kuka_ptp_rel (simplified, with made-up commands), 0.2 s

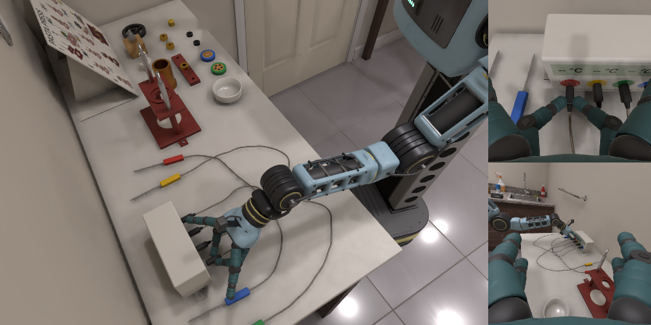R joints 44 38 -3 75 121 -92 18, 540 -241 348, 13 99 -7, 97 -11 20, 112, tips 19 -66 131, 19 66 131, -19 66 131, -19 -66 131. L joints 31 2 8 72 -11 -53 101, 698 348 61, 75 24 -62, 30 -95 0, 112, tips 19 92 115, 19 -92 115, -19 -11 128, -19 11 128. Torso joints 735. Base. Camera 647 590 757, -8 -55 -83, -97 22 -5

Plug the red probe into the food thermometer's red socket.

L: PTP_REL {A1 -0.38, A2 -0.08, A3 0.01, A4 0.74, A5 0.03, A6 -0.35, A7 -0.07}
